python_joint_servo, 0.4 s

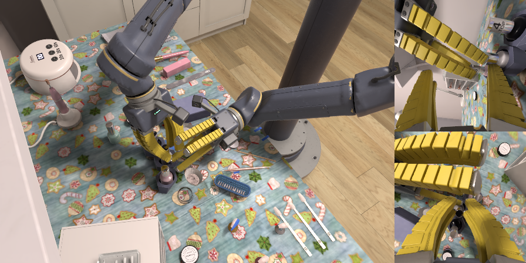R joints 55 8 -39 50 88 -102 -31, 747 -75 74, 3 38 -92, 100 -8 0, 16. L joints 59 9 -110 69 -20 -76 73, 758 -42 98, 97 -23 2, -4 -26 -97, 105. Camera 976 173 646, -45 -33 -83, -61 79 2
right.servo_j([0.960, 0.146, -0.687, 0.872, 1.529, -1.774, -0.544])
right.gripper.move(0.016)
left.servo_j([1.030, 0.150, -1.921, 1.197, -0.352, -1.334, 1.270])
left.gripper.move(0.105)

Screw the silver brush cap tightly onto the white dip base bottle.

right.servo_j([0.858, 0.195, -0.706, 1.133, 1.245, -1.625, 0.201])
right.gripper.move(0.010)
left.servo_j([1.024, 0.143, -1.931, 1.183, -0.348, -1.330, 1.258])
left.gripper.move(0.108)
